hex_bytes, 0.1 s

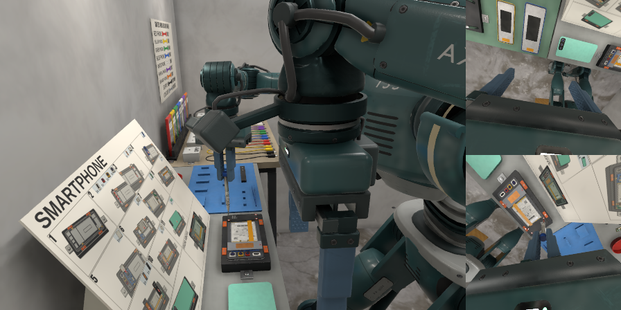R -30 284 639, 0 100 -1, -93 1 37, 13. L 65 197 247, 0 100 0, -1 0 100, 110. Base. Camera 1248, -2 35 94, 100 5 0

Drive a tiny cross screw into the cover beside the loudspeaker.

7FF801814800800800FF9800800800800800800000800800800
